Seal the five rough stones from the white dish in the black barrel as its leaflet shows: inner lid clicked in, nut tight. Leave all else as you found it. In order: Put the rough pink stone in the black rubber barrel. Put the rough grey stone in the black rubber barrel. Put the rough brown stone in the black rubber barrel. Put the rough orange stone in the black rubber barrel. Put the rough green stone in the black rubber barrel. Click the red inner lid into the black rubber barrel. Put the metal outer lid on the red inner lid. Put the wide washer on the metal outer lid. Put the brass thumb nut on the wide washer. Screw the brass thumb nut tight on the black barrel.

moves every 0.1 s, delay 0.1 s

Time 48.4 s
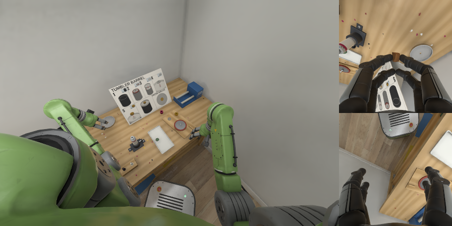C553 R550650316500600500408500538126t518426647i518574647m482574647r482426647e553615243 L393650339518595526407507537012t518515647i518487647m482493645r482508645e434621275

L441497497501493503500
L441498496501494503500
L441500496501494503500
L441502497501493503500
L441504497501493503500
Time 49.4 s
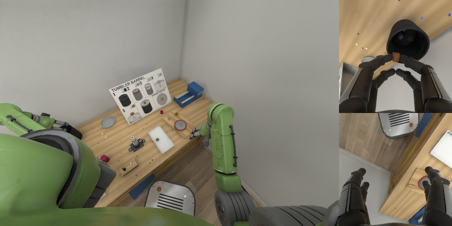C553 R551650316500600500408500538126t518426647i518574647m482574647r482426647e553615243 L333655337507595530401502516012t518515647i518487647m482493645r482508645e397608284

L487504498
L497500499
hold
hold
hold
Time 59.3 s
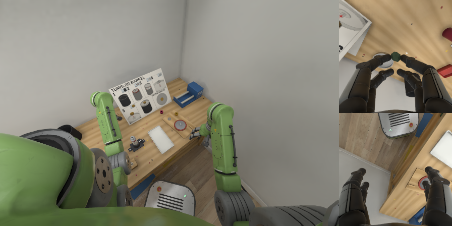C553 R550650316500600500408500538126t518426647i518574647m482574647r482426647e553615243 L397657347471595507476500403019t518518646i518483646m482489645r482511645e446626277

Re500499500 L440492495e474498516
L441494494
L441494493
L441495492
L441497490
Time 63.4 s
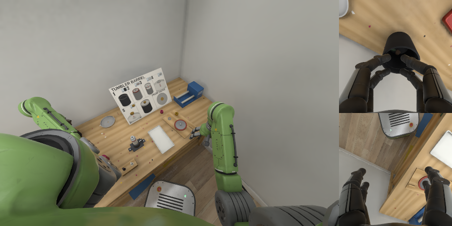C553 R551649316500600500408500538126t518426647i518574647m482574647r482426647e553614243 L341656337472595511464500407019t518518646i518483646m482482645r482518646e417617285

L561499509498514496500t500498499i500504499m500504499r500496499
L561501509499514496500t500501501i500498501m500499501r500502501
L561503508499514497500
L561503508498514497500r500502501
L561503509498514497500
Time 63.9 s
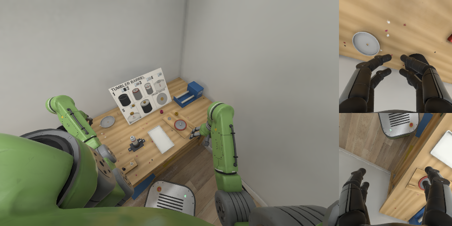C553 R551649316500600500408500538126t518426647i518574647m482574647r482426647e553614243 L373657342479597514442499419019t518518647i518483646m482483646r482518646e434623280

L562504509498514496500
L562504509498514496500
L562504509497514497500
L561505509497514497500
L561505509498514497500
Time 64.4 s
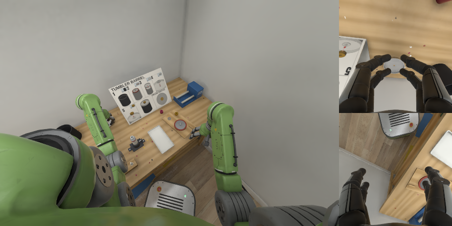C553 R550649316500600500408500538126t518426647i518574647m482574647r482426647e553614243 L405659348487598514423499436020t518518647i518483646m482482646r482518647e446624275

L561505509498514497500
L562505509497514497500
L562506509497514498500
L562506509498515498500
L561506509498515498500
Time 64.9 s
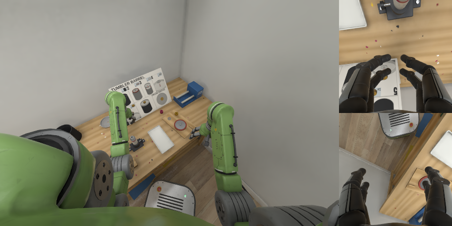C553 R550649316500600500408500538126t518426647i518574647m482574647r482426647e553614243 L438662353493599512409499458020t518518647i518483646m482482646r482518647e454624273

L561506509497514498500
L562506509497514498500
L562506509498514498500
L561506508498514498500
L561506509497514498500
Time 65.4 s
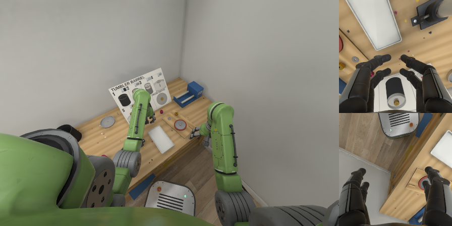C553 R550649316500600500408500538126t518426647i518574647m482574647r482426647e553614243 L470665358497600508402499483020t518518647i518483646m482482646r482518647e460622279

L561507509497514498500
L562507509498514499500
L562508509498514499500
L561508509498514499500
L559508508498514499500
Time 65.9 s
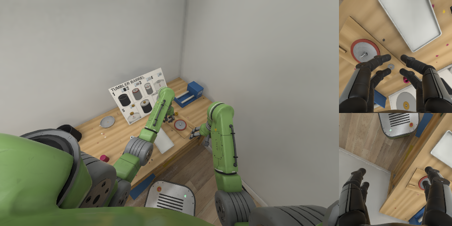C553 R550649315500600500408500538126t518426647i518574647m482574647r482426647e552614243 L503670364499600503400499508020t518518647i518483646m482482646r482518647e473618292

L555509507498513499500
L543508506499510499500
L530507504499507499500
L515504501500504499500
hold
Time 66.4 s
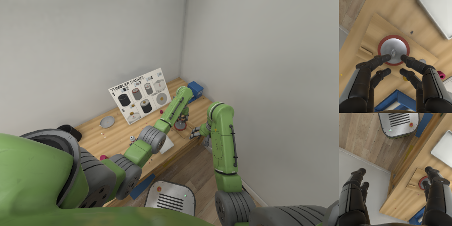C553 R550649315500600500408500538126t518426647i518574647m482574647r482426647e552614243 L522674366499600499403500524020t518518647i518482646m482482646r482518647e483614300

hold
L499499500
L500501500
L500508500
L500515499
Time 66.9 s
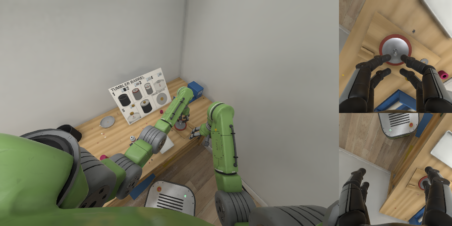C553 R550649315500600500408500538126t518426647i518574647m482574647r482426647e552614243 L523676367500600500403500524020t518518647i518482646m482482646r482518647e484615300

L500518499
L500516499t500497500i500502500m500502500r500497500
L499511499t500495500i500504500m500504500r500495500
L499505499t500495500i500504500m500504500
L499501499t500495500i500504500m500504500r500495500
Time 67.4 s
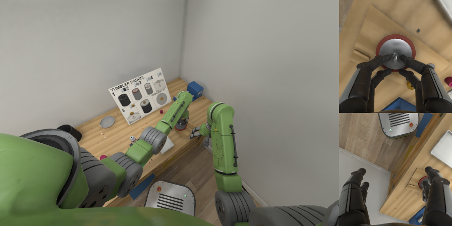C553 R550649315500600500408500538126t518426647i518574647m482574647r482426647e552614243 L523683367500600500403500525012t518514647i518485646m482485646r482514647e484617300

Lt500495500i500504500m500504500r500495500
Lt500497500i500504500m500504500r500495500
Lt500500499i500499500m500504500r500495500
Lt500501499i500499500m500505500r500495500
Lm500505500r500495500
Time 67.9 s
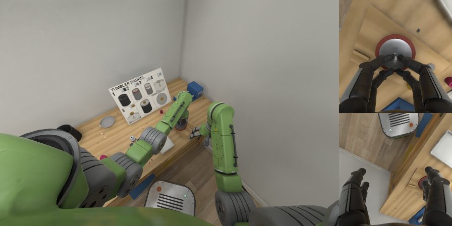C553 R550649315500600500408500538126t518426647i518574647m482574647r482426647e552614243 L523683367500600500403500525009t518512647i518487647m482491646r482507647e484617300

Lm500505500
Lt500497499i500504498m500503498r500496498
Lt500494498i500509497m500508496r500491496
Li500509497
Lt500495498r500492496
Lt500494498i500508497m500509496r500490495
L497495499500499500500t500493497i500509496m500511495r500489494
L493486498500497500500i500510496m500512494r500488494
L481478496500492500500t500492496i500512495m500513493r500487493
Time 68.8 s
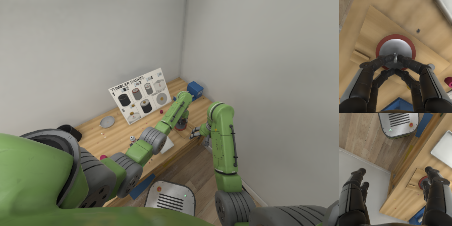C553 R550649315500600500408500538126t518426647i518574647m482574647r482426647e552614243 L522682366500600500403500523004t518509646i518490645m482493646r482504646e483617299

L464475493500486500500t500491496i500513494m500515493r500486493
L450477491500481500500t500490496i500514494m500516493r500484492
L442480490500479500500i500516493m500517492r500483491
L440483489499479501500t500489495i500517492m500518491r500482490
L439485489499479501500t500489495i500518492m500519491r500481490
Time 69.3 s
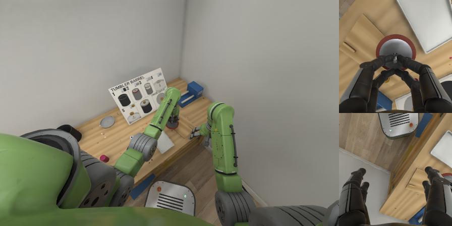C553 R550649315500600500408500538126t518426647i518574647m482574647r482426647e553614243 L499670363501600501400501493003t518509646i518490646m482494646r482504646e470617290

L439487489499479501500
L439488489499478500500
L439489489499478500500
L438489489499479501500e482498489
L438490489499479501500e484499491
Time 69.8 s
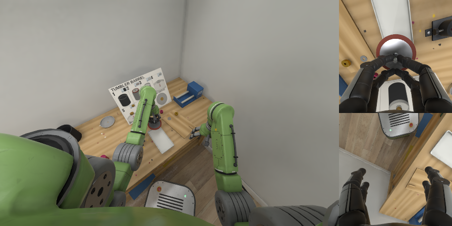C553 R550649316500600500408500538126t518426647i518574647m482574647r482426647e553614243 L467664357501600500410501456002t518509646i518490646m482494646r482504646e458616281

L438490489500479501500
L438490489500479501500
L438491488499479501500
L438491488499478501500
L438492489500478501500
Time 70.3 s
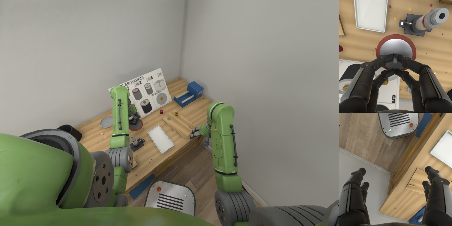C553 R550649316500600500408500538126t518426647i518574647m482574647r482426647e553614243 L434659351501600500434500425002t518509646i518490646m482494646r482504646e450614278

L438492489500479501500
L439492489500479501500
L438492489500479501500e477495510
L438493489500479501500e474495511
L438493488500479501500e472493511
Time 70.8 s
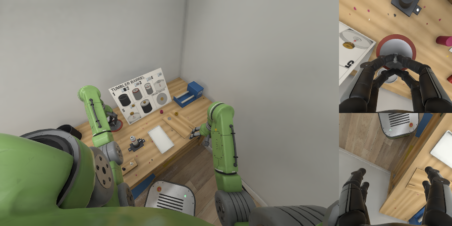C553 R550649316500600500408500538126t518426647i518574647m482574647r482426647e553614243 L401655346501600500468500405002t518509646i518490646m482494646r482504646e438610282

L438493488500478501500e470491511
L439493488500479501500e467490511
L439493489500479501500e465489511
L438494489500479502500
L438494489501479502500
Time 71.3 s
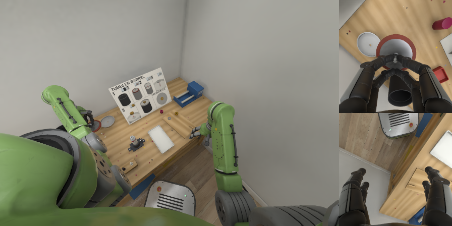C553 R550648316500600500408500538126t518426647i518574647m482574647r482426647e553613243 L368652340501600499507499400002t518509646i518490646m482494646r482504646e420603288

L438495488501478501500i500518491m500519490
L439496488501478501500
L441498489500480502500
L444502490500481502500
L456505492501484502500
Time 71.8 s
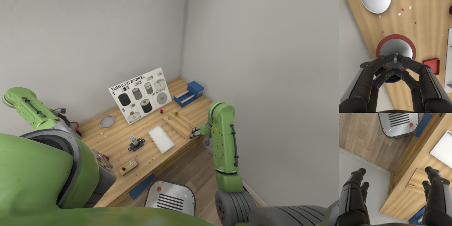C553 R551648316500600500408500538126t518426647i518574647m482574647r482426647e553613243 L336651334502600499544498410002t518509646i518490646m482494646r482504646e397590292

L473508495501490502500
L488507497501495502500
L496503498
L499500499
hold
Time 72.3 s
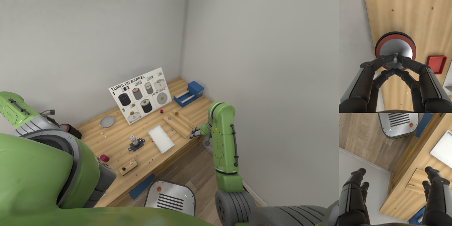C553 R551648316500600500408500538126t518426647i518574647m482574647r482426647e553613243 L325655332501600500556499417002t518509646i518490646m482494646r482504646e391587293

hold
L501499499
hold
L502499499501500502500
L503500498502500505500
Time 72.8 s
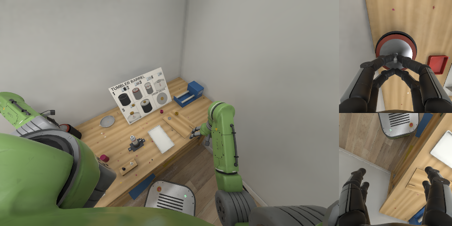C553 R551648316500600500408500538126t518426647i518574647m482574647r482426647e553613243 L325655332500600500556500417002t518509646i518490646m482494646r482504646e392588292

L504502497502500505500
L503503498
L502503499
L501505499
L501504499
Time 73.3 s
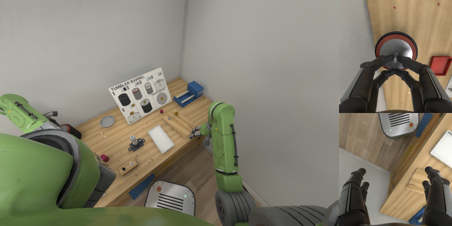C553 R551648316500600500408500538126t518426647i518574647m482574647r482426647e553613243 L325657332495600502556505417002t518509646i518490646m482494646r482504646e395594291

hold
L501498498501500500500
hold
hold
L501499499
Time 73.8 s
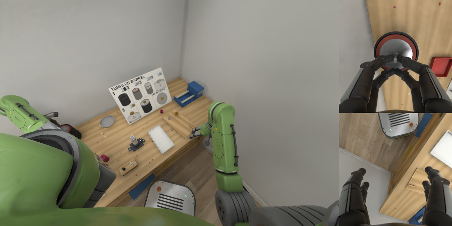C553 R551648316500600500408500538126t518426647i518574647m482574647r482426647e553613243 L326658332495600503556505417002t518509646i518490646m482494646r482504646e395594291

L501500499
L501503499
L501506499
L501507499
L501507499
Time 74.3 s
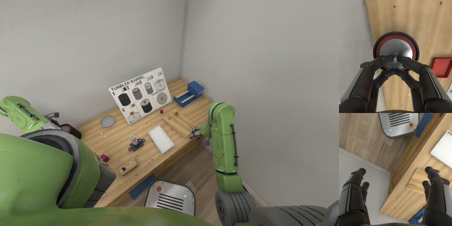C553 R551648316500600500408500538126t518426647i518574647m482574647r482426647e553613243 L325660332495600503556505417002t518509646i518490646m482494646r482504646e395594291

L501509498
L501511499
L501512499
L501510499
L501507499
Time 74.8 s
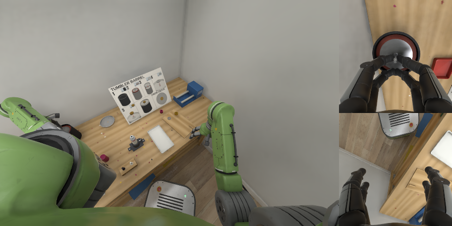C553 R550649316500600500408500538126t518426647i518574647m482574647r482426647e552614244 L324660333495600504555506417002t518509645i518490646m482494646r482504646e393594292

L501504499
L501500499
L502498499
L502497499
L501496499
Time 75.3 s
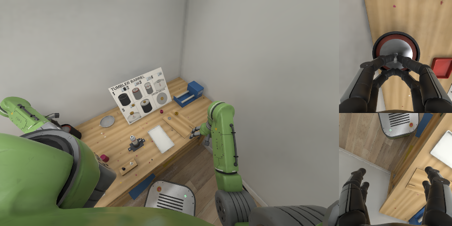C553 R551648316500600500408500538126t518426647i518574647m482574647r482426647e553613243 L326660332495600503556505417002t518509645i518490646m482494646r482504646e395594291

hold
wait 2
L501498499t500494497i500509496m500510495r500490495
L501499499t500499500i500499500m500501500r500499500
Lt500501500m500499500r500501500
L502498499t500502500i500498500m500499500r500501500
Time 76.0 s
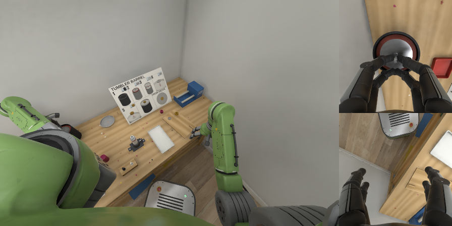C553 R551648316500600500408500538126t518426647i518574647m482574647r482426647e553613243 L325660332495600503556505417005t518510646i518489646m482493647r482506647e395594291

L501491499t500502499i500498499m500498499r500502499
L501483498t500502500i500497500m500498500r500502500
L501479498t500508500i500491500m500489500r500512500
L502480498t500514501i500486501m500484501r500517501
L501487498t500518500i500482500m500480500r500521500
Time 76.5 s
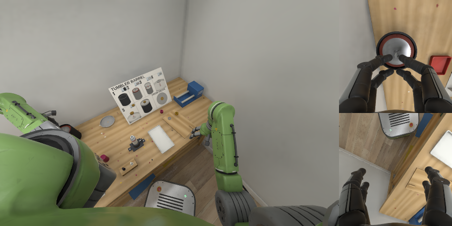C553 R551648316500600500408500538126t518426647i518574647m482574647r482426647e553613243 L326652332495600503556505417022t518519646i518481646m482484647r482516647e395591291

L501495498t500519500i500481500m500480500r500521500
Li500486500m500484500r500516500
hold
hold
L509499504500507500500t500504501i500496501m500496500r500505500
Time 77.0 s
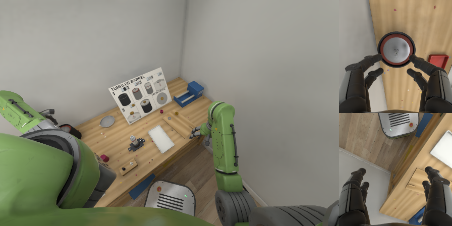C553 R551648316500600500408500538126t518426647i518574647m482574647r482426647e553613243 L326651332495600503556505417059t518538646i518462646m482462647r482537647e395591291

L520499511500515500500t500509501i500491501m500491500r500509500
L534500521499526499500t500514500i500486500m500486500r500514500
L544502529499535499500t500516500i500483500m500483500r500517500
L549506532499540499500t500518499i500482499m500482499r500519499
L550510532499542499500t500517499i500482499m500482499r500519499
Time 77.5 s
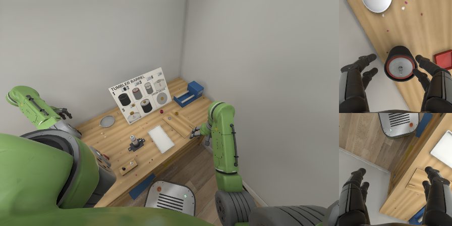C553 R551648316500600500408500538126t518426647i518574647m482574647r482426647e553613243 L343653344497600503508504400097t518557647i518444647m482444647r482556647e406597294

L549514532499542499500t500512500
L547519530498541499500i500493500r500507500
L545526529498541499500t500502500
L542531527499541500500m500499500
L539536525499540500500
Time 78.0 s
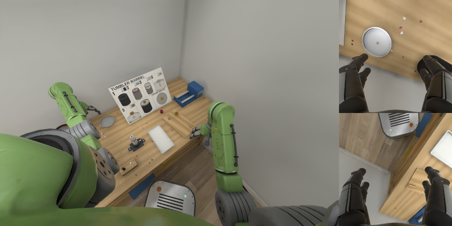C553 R551648315500600500408500538126t518426647i518574647m482574647r482426647e553613243 L368665361500600501435501424122t518569647i518431647m482432646r482569647e417606301

L535537522499538500500
L526530516500530500500
L516521509501520500500
L508510504501510501500
hold
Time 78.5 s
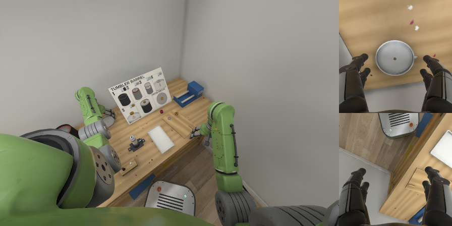C553 R551648315500600500408500538126t518426647i518574647m482574647r482426647e553613243 L380679369500600500407500462122t518569646i518431647m482431646r482569647e423612305

hold
hold
L500505499500500499500
L499512500
L499515500501500500500
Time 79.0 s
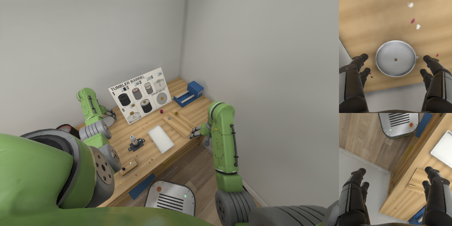C553 R551648315500600500408500538126t518426647i518574647m482574647r482426647e553613243 L379682369501600499407500463122t518569646i518431647m482431646r482569647e422612306

L500513499t500496500i500502500m500504500r500498500
L501508498t500491500i500508500m500509500r500492500
L500503499t500489500i500511500m500511500r500488500
Lt500498501i500503501m500504501r500497501
Lt500495501i500508502m500509502r500492502
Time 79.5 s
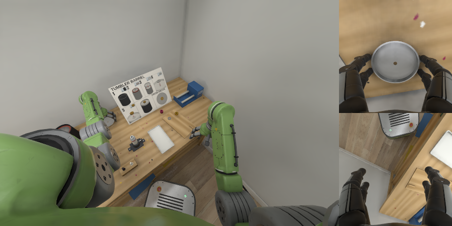C553 R551648315500600500408500538126t518426647i518574647m482574647r482426647e553613243 L379687369500600500407500463104t518560647i518440647m482440646r482560647e422613306

L501499499t500501500i500503500m500503500r500497500
Lt500499499i500502499m500499499r500499499
Lt500501500i500497499m500500499r500502499
Lt500495501i500505501m500508501r500494501
Lt500488501i500516501m500519501r500483501
Lt500486501i500519501m500521501r500481501
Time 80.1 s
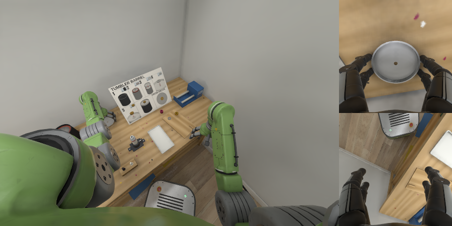C553 R551648315500600500408500538126t518426647i518574647m482574647r482426647e553613243 L379687369500600500407500463101t518559647i518442648m482443647r482558647e422613305

hold
hold
L500489498500501500500t500489501i500515501m500518501r500484501
L498478497500503500500t500490501i500513501m500516501r500485501
L488465492500507500500t500491501i500511501m500514501r500488501
L477456486500510500500t500493501i500509501m500512501r500489501
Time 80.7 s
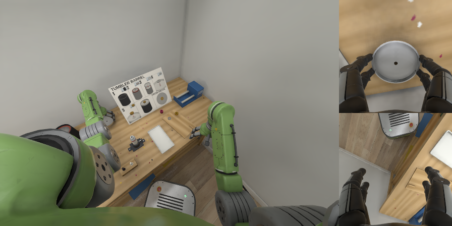C553 R551648315500600500408500538126t518426647i518574647m482574647r482426647e553613243 L378681368500600500406500466098t519558647i518444648m482444647r482557647e421612304

L467454482500512500500i500508501m500511501r500491501
L460459478500513500500t500494501m500510501
L456464476500513500500i500507501r500492501
L454467475499513500500t500494500
L452470474499513500500t499493500i500509501m500511501r500490501
